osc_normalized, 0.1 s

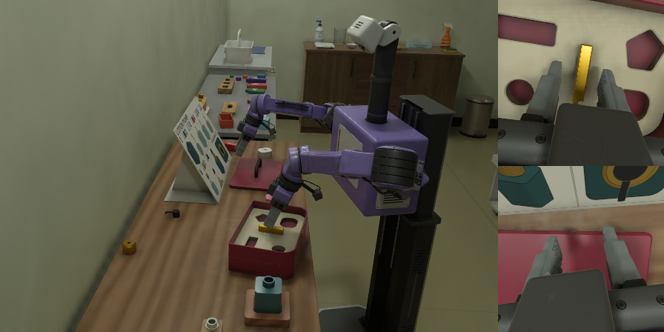R 395 -462 870, 38 -6 -92, -16 -99 0, 48. L 401 130 890, 31 -15 -94, -45 -89 0, 42. Base. Camera 724 1369 1617, -18 -90 -40, -98 19 3

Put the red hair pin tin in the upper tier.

[-0.019, -0.148, 0.005, 0.002, -0.001, -0.071, -0.01, -0.008, 0.102, 0.083, 0.000, 0.017, -0.057, -0.74, 0.000, 0.000, 0.000]
